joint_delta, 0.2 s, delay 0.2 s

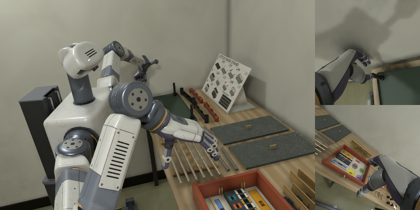R joints 80 72 -25 119 -85 104 -151, 411 -326 1183, 5 3 -100, 95 29 6, 96, tips 15 -12 123, 21 106 124, 4 106 125, -13 107 122, -28 104 102. L joints 12 117 -71 64 105 -48 87, 134 892 923, 4 1 -100, 55 -84 1, 32, tips 15 -24 125, 24 -72 126, 6 -72 125, -10 -40 66, -21 -39 60. Torso joints 628. Base. Camera 411 -841 1572, -10 90 -42, 99 6 -11

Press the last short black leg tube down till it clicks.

R501499499502499501502500 L512529512500507473472505t499502500i500500500m500494501r500500499l500500500 B500500500
